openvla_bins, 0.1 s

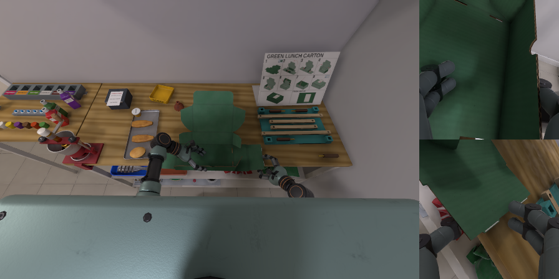R 273 123 768, -31 -37 88, 48 -86 -19, 48, tips 0 -34 146, 12 31 147, -12 32 147. L -32 108 759, 76 41 51, 11 69 -72, 84, tips 0 52 146, 12 -50 147, -12 -50 146. Base. Head 1 62. Camera 761, 0 -47 -88

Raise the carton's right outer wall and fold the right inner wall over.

127 124 122 122 122 138 96 128 128 128 128 128 128 128 128 128 128 128 128 128 128 128 181 128 128 128 128 128 128 128 128 128 128 128 128 128 128
